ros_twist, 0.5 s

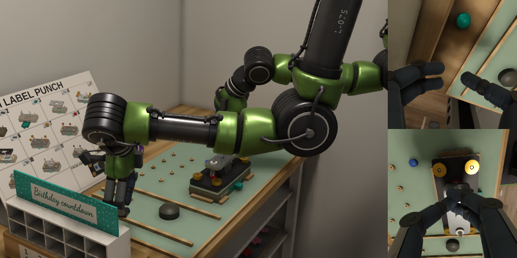R 422 -55 118, 1 1 -100, -100 0 -1, 0, tips 0 -1 142, 12 0 144, -12 2 144. L 446 360 109, 0 0 -100, 34 -94 0, 20, tips 0 19 129, 12 -18 131, -12 -18 131. Base. Camera -111 1019 630, 48 -80 -37, -85 -52 2

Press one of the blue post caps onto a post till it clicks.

right_twist: {linear: {x: -0.006, y: 0.000, z: 0.047}, angular: {x: 0.00, y: 0.00, z: 0.00}}
right_gripper: {position: 0.000}
right_thumb: {thumb_x: 0.000, thumb_y: 0.008, thumb_z: -0.006}
right_index: {index_x: 0.000, index_y: -0.007, index_z: -0.004}
right_middle: {middle_x: 0.000, middle_y: -0.006, middle_z: -0.005}
left_twist: {linear: {x: 0.003, y: 0.000, z: -0.002}, angular: {x: 0.00, y: 0.00, z: 0.00}}
left_gripper: {position: 0.020}
left_thumb: {thumb_x: 0.000, thumb_y: 0.000, thumb_z: 0.000}
left_index: {index_x: 0.000, index_y: 0.000, index_z: 0.000}
left_middle: {middle_x: 0.000, middle_y: 0.000, middle_z: 0.000}
cmd_vel: {linear: {x: 0.000, y: 0.000}, angular: {z: 0.000}}
